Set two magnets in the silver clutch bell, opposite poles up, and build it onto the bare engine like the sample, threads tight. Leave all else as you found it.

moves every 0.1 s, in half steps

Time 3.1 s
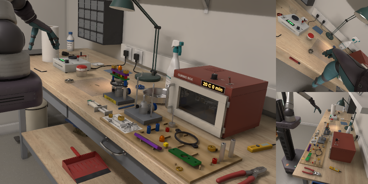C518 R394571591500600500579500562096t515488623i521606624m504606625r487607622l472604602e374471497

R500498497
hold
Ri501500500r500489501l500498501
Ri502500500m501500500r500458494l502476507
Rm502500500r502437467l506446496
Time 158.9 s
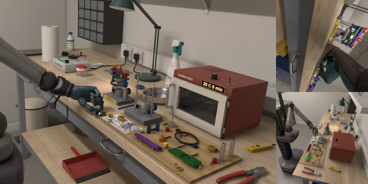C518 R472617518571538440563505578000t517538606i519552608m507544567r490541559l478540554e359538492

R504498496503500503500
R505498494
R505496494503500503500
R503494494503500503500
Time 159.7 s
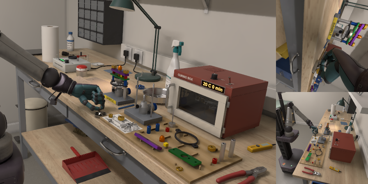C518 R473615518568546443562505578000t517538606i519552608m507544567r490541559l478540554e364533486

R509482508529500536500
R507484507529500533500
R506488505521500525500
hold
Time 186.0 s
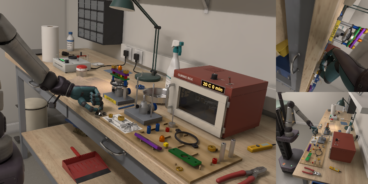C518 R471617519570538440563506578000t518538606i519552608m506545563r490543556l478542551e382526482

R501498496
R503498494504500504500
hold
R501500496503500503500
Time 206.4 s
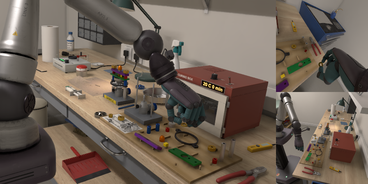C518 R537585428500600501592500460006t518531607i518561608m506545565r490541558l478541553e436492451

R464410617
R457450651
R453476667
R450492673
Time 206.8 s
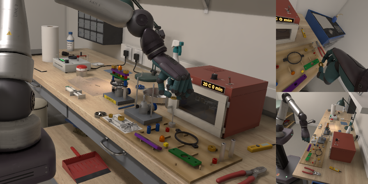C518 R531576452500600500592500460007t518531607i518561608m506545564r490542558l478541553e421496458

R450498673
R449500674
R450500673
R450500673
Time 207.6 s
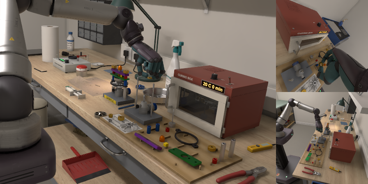C518 R516578505501600500592499460007t518531607i518561608m506545564r490542557l478541552e409514476

R477544574
R486558544e497542533
R494566521
R496564507
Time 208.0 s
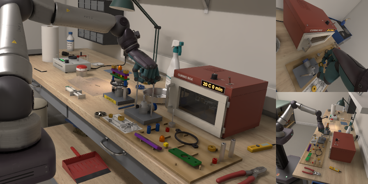C518 R514585512500600500592500460007t518531607i518561608m506545564r490542557l478541552e408520482

R500554500
R500536497500500500500
hold
hold
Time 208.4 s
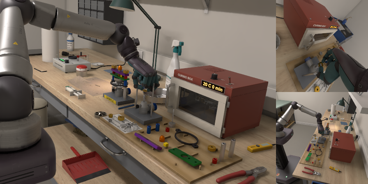C518 R514593513500600500592500460007t518531607i518561608m506545564r490542557l478541552e408523484

hold
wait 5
R498508496
R498514496499500499500
R498520496
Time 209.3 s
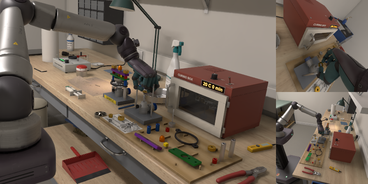C518 R514594512500600500592500460007t518531607i518561608m506545564r490542557l478541552e408524484

R498518496
hold
hold
hold
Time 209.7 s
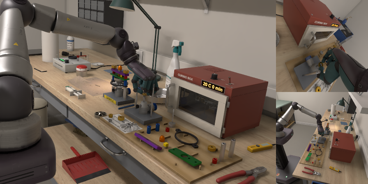C518 R514596512501600499592499460007t518531607i518561608m506545564r490542557l478541552e408525485

hold
R500504497
R500506497
R500510497
R500510497t499502499i501494497
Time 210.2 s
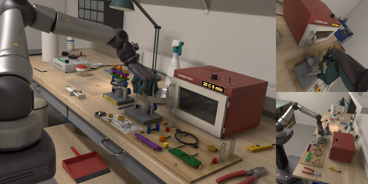C518 R514597512501600499592499460007t518531607i518561608m506545564r490542557l478541552e408525485

hold
hold
R500500497
hold
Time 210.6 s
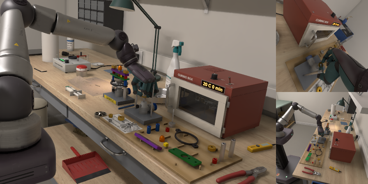C518 R514598512501600499592499460007t517531607i518560608m506545564r490542557l478541552e408526485

hold
R500512497
R500524497
R500530497
R500530497t500502499i501496498
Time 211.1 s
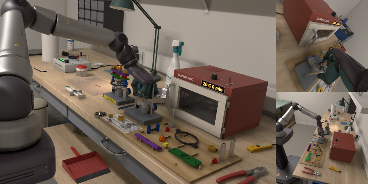C518 R514601512501600499592499460006t517532606i518560608m506545564r490542557l478541552e408527486

Rt500500501i500499500
R500516500t501499501i500502502
Rt501496500i499504501
Rt500494501i499506501
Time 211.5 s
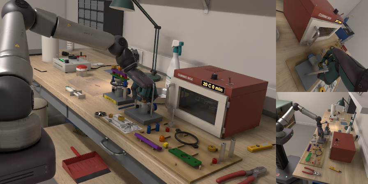C518 R514603512501600499592499460009t517530607i518562608m506545564r490542557l478541552e409528487

Rt500491500i499508499m500499504r500498503l500500502
Rt500496499m500499507r500498504l501498505
Ri499503500m500499507r500498504
R498494496t500502499m500500505r500498503l500500503
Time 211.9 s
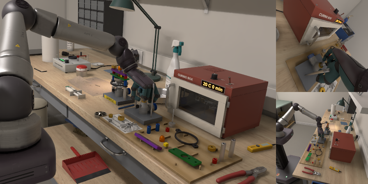C518 R514604512501600499592499460019t517523607i517569607m506544571r490540562l479540556e409528487

R500480497m500500503r500499503l500500502
R500462497
R500434497m500500502
R498412493t500499500i500501500r500501501l500500501
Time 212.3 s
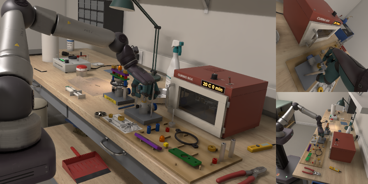C518 R514599512501600499592499460017t517524606i517569608m506544574r490539564l478540558e408526485

R489398479500494500500r500501501
R482396461500484500500r500501501l501499501
R471410437500470500500e461420419
R461430416501458501500r500500501e454408394
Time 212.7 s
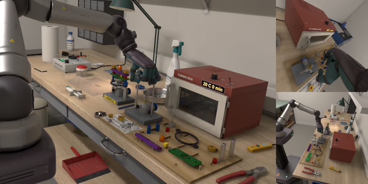C518 R512583508501600499594499467018t517523606i517570608m506544575r490540565l479539560e405516477

R453462401501448501500
R447494393501440501500
R449534397499442501500
R456568409499450501500
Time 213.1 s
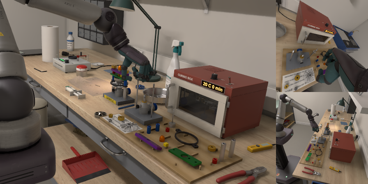C518 R504579492501600500600499496019t517523606i517570608m506544575r490540566l479539560e400500455

R467596436499466501500
R479612461
R489614479
R495606490
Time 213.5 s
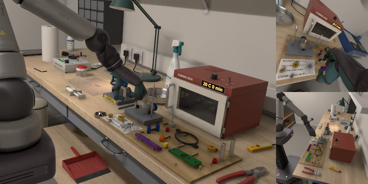C518 R500596484500600500599500511019t517523606i517570608m506544575r490540566l479539560e404496451

R500584494
R501562496
R500536497
R498518496
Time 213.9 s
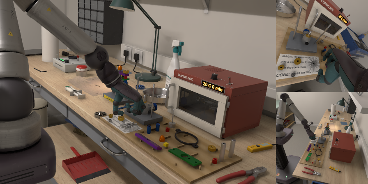C518 R500607484500600500599500511019t517523606i517570608m506544575r490540566l479539560e408499458

hold
hold
hold
hold
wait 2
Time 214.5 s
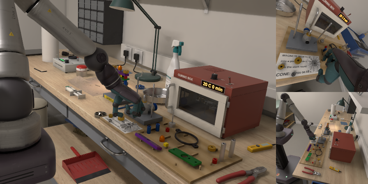C518 R500608484500600500599500511019t517523606i517570608m506544575r490540566l479539560e409499458

Re514490488
Re523482481
Re529478475
Re529480475
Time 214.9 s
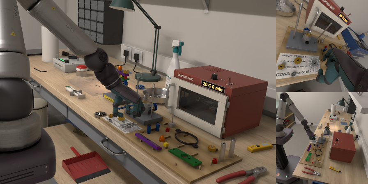C518 R500608484500600500599500511019t517523606i517570608m506544575r490540566l479539560e412497456

Re529482475
Re530482474
Re532482475
Re533482473
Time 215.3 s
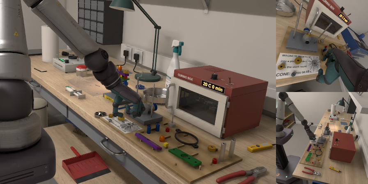C518 R500608484500600500599500511019t517523606i517570608m506544575r490540566l479539560e416494452

Re534482472
Re537482469
Re541482468
Re544484465
